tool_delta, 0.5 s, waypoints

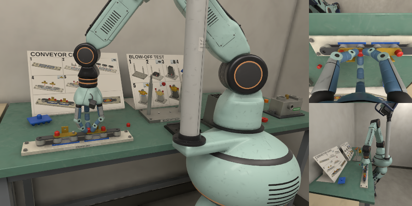R -205 338 713, 0 100 0, -99 0 11, 11, tips 0 -14 147, 12 7 147, -12 6 147. Base. Camera 394, 2 31 95, 100 -7 0

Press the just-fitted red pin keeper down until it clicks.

R500500499500500500489t500507496i489494495m510495495 B500500500
